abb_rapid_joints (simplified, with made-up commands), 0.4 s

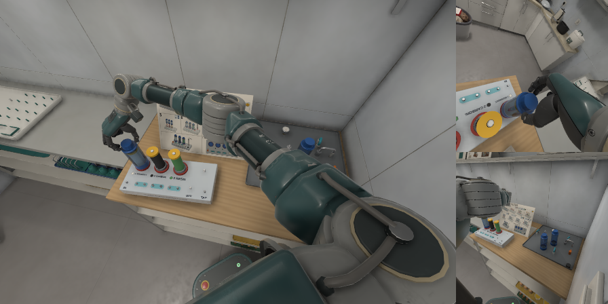R joints 74 2 -76 40 102 -67 -64, 641 119 210, 1 0 -100, -5 100 0, 50, tips 15 14 124, 24 79 126, 6 80 125, -10 40 66, -22 39 59. Torso joints 828. Base. Head -27 56. Camera 119 -34 737, 50 -25 -83, -45 -89 0
MoveAbsJ [73.6,2.1,-75.6,40.1,101.5,-66.7,-64.5], v10, fine, tool0;
g_MoveTo 50.4;
Set_thumb [14.9,14.0,124.3];
Set_index [24.0,79.1,125.6];
Set_middle [6.2,79.6,125.4];
Set_ring [-9.9,40.2,65.8];
Set_little [-21.5,39.4,59.2];
Set_torso [828.0];
Set_base [0.0,0.0,0.0];
Set_head [-26.9,55.7];

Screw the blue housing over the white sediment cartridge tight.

MoveAbsJ [73.6,2.0,-75.7,40.2,101.3,-66.5,-64.1], v10, fine, tool0;
g_MoveTo 30.0;
Set_thumb [14.9,26.2,124.3];
Set_index [24.0,66.8,125.6];
Set_middle [6.2,67.3,125.4];
Set_ring [-9.9,40.3,65.6];
Set_little [-21.2,39.1,59.3];
Set_head [-26.8,55.7];
